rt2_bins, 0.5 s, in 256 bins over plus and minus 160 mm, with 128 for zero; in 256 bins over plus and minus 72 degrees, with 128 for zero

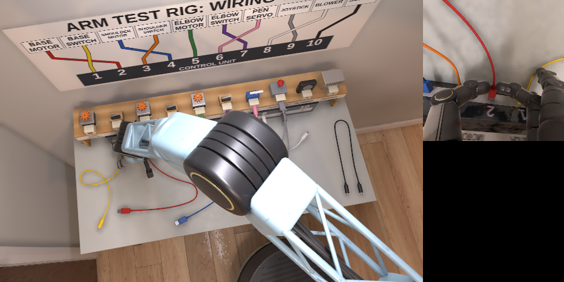R 732 461 32, 21 1 -98, -4 100 1, 9, tips 0 -18 158, 30 95 176, 0 14 161, -30 94 177. Base. Camera 362 338 1157, 28 -8 -96, -27 -96 0

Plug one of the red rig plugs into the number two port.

0 111 130 129 130 128 128 255 128 129 127 128 128 128 128 127 127 128 128 128 128 128 128
